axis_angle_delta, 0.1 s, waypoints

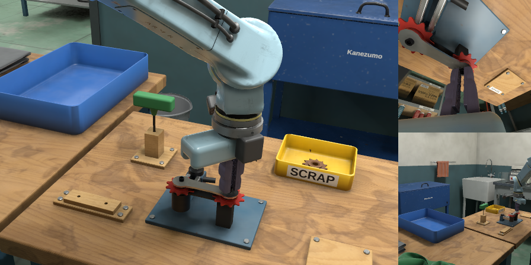R 524 -317 889, 0 0 -100, 75 -66 0, 6. Camera -14 -439 1272, 83 27 -48, 33 -94 4

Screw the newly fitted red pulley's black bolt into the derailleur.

position: -0.1 -0.1 -0.1; rotation: 0.00 0.00 -1.00 29.0; gripper: 0.0
